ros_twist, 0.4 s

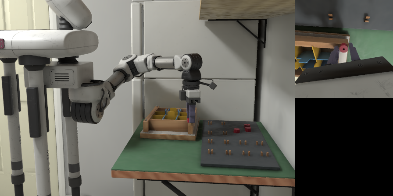R 631 87 967, 0 0 -100, 25 -97 0, 32. Base. Camera 654 -1289 1303, -14 97 -18, 99 14 -1

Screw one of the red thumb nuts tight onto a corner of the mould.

twist: {linear: {x: -0.001, y: 0.001, z: 0.001}, angular: {x: 0.00, y: 0.00, z: 2.09}}
gripper: {position: 0.032}
cmd_vel: {linear: {x: 0.000, y: 0.000}, angular: {z: 0.000}}
